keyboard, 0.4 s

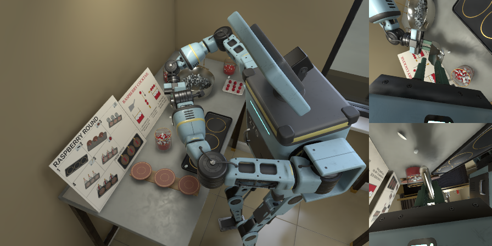R -31 991 1030, 11 54 -83, 99 0 13, 15. L -15 855 925, -9 69 71, 9 72 -69, 22. Base. Camera 1970, 1 74 68, 100 -1 0

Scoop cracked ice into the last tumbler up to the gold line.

R> x15
